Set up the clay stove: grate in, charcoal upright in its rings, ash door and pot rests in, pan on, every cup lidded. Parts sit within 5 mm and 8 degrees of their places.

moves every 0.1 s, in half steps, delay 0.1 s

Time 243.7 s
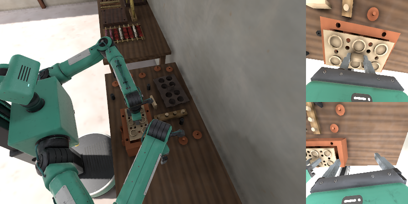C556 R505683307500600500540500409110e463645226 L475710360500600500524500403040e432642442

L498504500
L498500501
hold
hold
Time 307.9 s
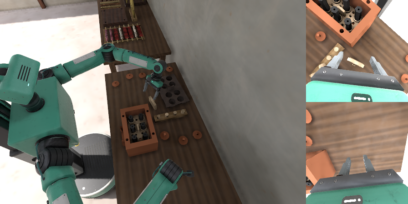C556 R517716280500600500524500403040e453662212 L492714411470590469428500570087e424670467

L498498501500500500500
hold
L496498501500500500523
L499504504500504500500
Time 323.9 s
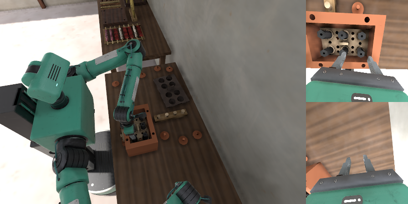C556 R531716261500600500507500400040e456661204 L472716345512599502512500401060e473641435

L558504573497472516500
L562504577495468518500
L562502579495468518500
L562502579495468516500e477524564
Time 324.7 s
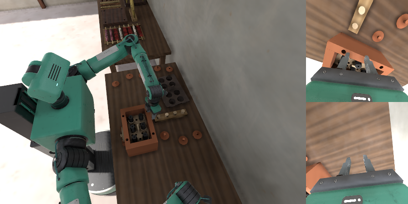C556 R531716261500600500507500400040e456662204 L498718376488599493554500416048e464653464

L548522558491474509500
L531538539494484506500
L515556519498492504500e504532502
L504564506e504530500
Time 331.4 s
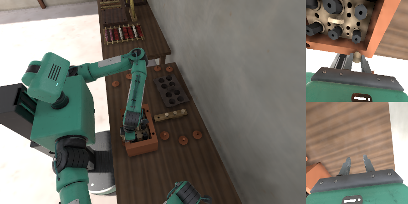C556 R531716261500600500507500400040e456661204 L461718335476597494524500403024e477652431

L498506502
hold
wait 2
L498498500500500500518
hold
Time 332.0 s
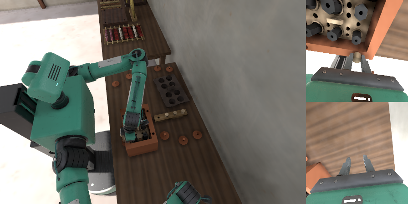C556 R531716261500600500507500400040e456661204 L461720335476597494524500403024e477653430

hold
hold
R497498508500500500508 L498490502
R498500520 L498478502
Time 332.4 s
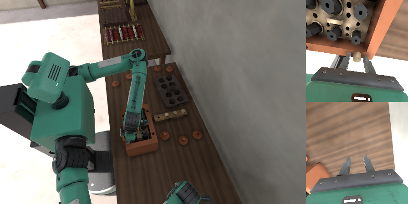C556 R531716261500600500507500400040e456661204 L461720335476597494524500403042e477653430

R501504544500498500500 L498466504
R502508572 L499462508
R505510593500496500500 L504468524500500498500e490480521
R506514603500496500500e564468551 L510482549e487484543
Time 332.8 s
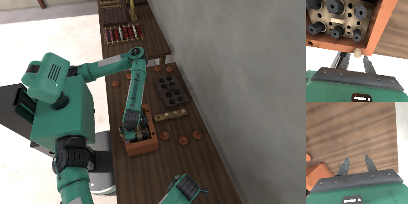C556 R531717270500600500508500400048e462659208 L461714335476597494524500403042e476651431

R506514607500496500500e568466558 L514494575502500496500
R503512609e569472564 L518498598502500494500
R503512609500496498500e567478567 L524498608503500492500
R504514607e565484571 L523496610503500492500
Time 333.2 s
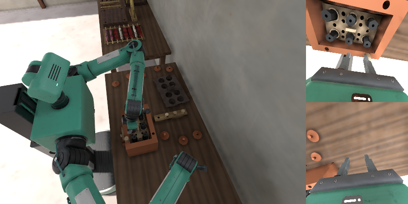C556 R533721292499600500511500401048e476652220 L465712350479598495524500403042e472648445

R506514607502496500500e564484579 L524496608503500492500
R506514607502496500500 L524496608503500492500
R506512607500496500500 L523498610503500492500
R506512607500496498500 L523498610503500492500
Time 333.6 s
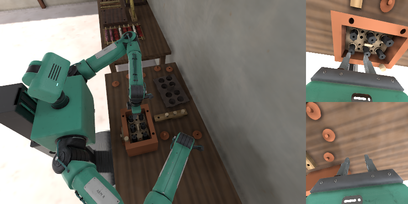C556 R534725315500600500514500401048e490648236 L470711373485599496524500403042e462648467

R504514607500496498500e549498592 L523496610503500492500
R504514607502496500500e545500596 L523496610503500492500
R506514607502496500500e542506602 L523496610503500492500
R506514607500496498500 L526498608503500492500
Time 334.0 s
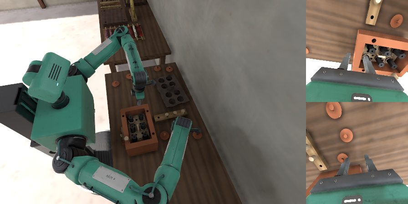C556 R536728338500600500517500401048e500648256 L476711397490599497524499403042e447651485

R506514607500496498500 L526498606503500492500
R506514607502496500500 L524496608505500492500e432512547
R506514605502496500500 L524496606505500492500e435510541
R506514605500496498500 L522496598502500494500e441516535
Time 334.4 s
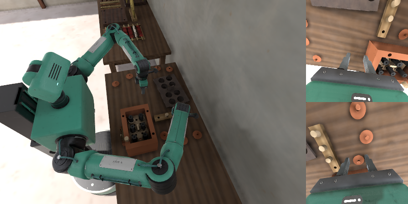C556 R537731362499600500520500402048e507650277 L482710421496600498524500403042e431654498

R506514605500496498500 L518496580502500494500e454516526
R506516603 L512498553e473508514
R505514591502496500500 L506498529
R504514573 L501498508
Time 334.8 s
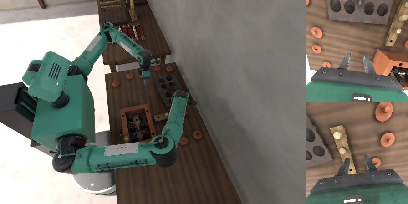C556 R539735385500600499522499402048e509655300 L486710439499600499524500403042e420657504

R502514548500498498500 L500496498
R500518524
R502516506
R500512500
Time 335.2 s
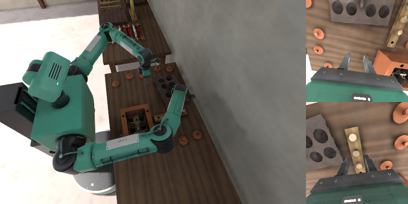C556 R539739397500600499524499403048e508660312 L486710440499600500524500403042e419657504

R498506498
hold
hold
hold
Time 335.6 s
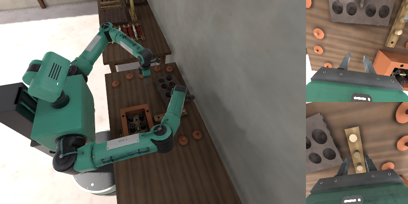C556 R539741397500600499524499403048e508661312 L486710440499600500524500403042e419657504

hold
hold
R500498494 L498498494
hold
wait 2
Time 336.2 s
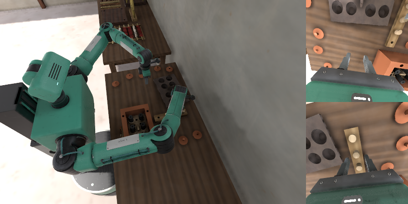C556 R540741397500600499524499403048e508661312 L486710439499600500524500403042e420657504

R498508500 L498496498
R496520500502498500500
R496536498
R498544498
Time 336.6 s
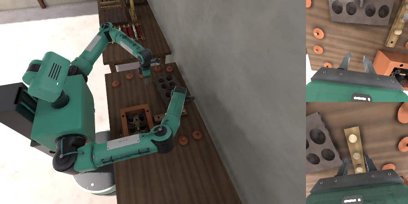C556 R539744397500600500525500403048e508662312 L486710440499600500524500403042e420656504

R498538498e499520512
R498526498
R498512498 L498498498
hold
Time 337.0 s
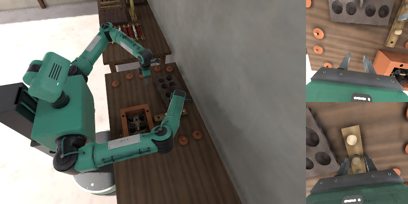C556 R539752397500600500525500403048e508666313 L486710440499600500524500403042e420657504

hold
R498498498500500500465
hold
hold
hold
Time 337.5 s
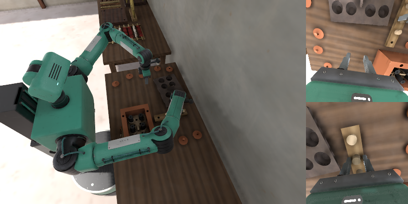C556 R539752397500600500525500403027e508666314 L486710439499600500524500403042e420657504

hold
hold
R498490498
R498478498
R498460496
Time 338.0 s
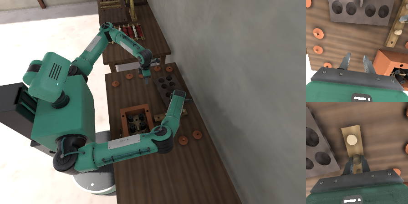C556 R539751397500600500525500403024e508666313 L486710439499600500524500403042e420657504

R496444494
R487440481
R469446461
R455446440
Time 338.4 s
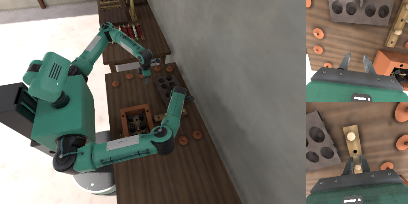C556 R536739393500600500525500403024e509658307 L486710440499600500524500403042e420657504

R446444427
R440444423
R438444421e488452417
R440444421e482452418
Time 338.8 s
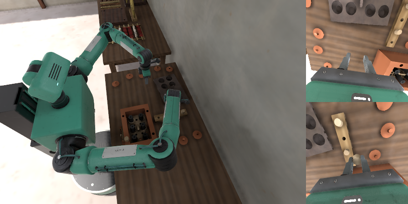C556 R524727377501600500525500403024e507647288 L486710439499600500524500403042e420657504

R440444421e478458418
R440446421e476466418
R440446421e472468418
R440448421e468472419
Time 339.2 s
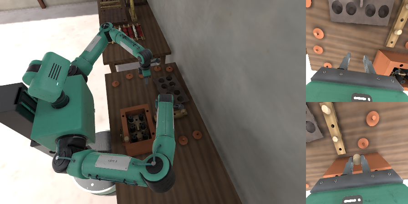C556 R512716361501600500525500403024e502638270 L486710439499600500524500403042e420657504

R442452423e466478421
R449464434e469484429
R460484449
R472504468500502502500
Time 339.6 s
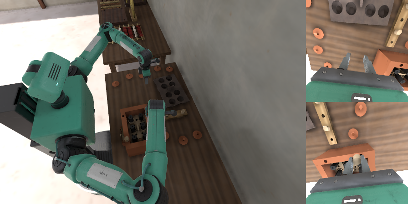C556 R502708348501600501525500403024e496634258 L486710439499600500524500403042e420657504

R487514483
R494516494500500500500
R498512498
hold
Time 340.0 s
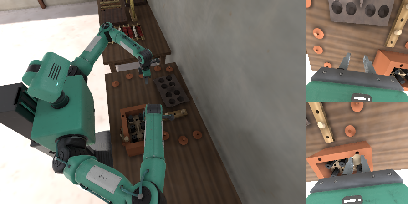C556 R500711345500600500524500403024e495636253 L486710439499600500524500403042e420657504

hold
R498500498
hold
hold
R498498500
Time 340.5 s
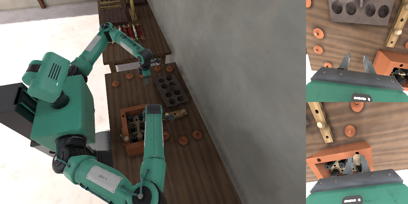C556 R500712345500600500524500403024e495636253 L486710439499600500524500403042e420657504

hold
hold
hold
R498500500
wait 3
R496504498
R496510498
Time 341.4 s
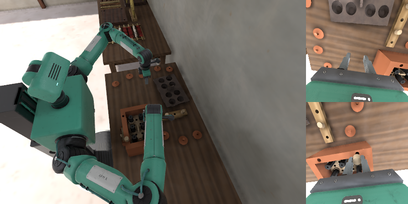C556 R500712345500600500524500403024e495636254 L486710439499600500524500403042e420657504

R496514498
R496514498
R498512498
R498512498
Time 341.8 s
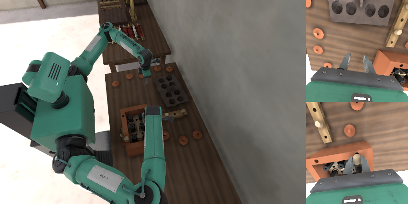C556 R499716344500600500524500403024e496637254 L486710439499600500524500403042e420657504

R498514498
R498518500
R496518500e506504506
R498514498
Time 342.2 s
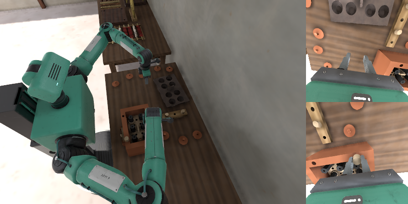C556 R500720344500600500524500403024e497639254 L486710439499600500524500403042e420657504

hold
hold
hold
R496500500500500500518
hold
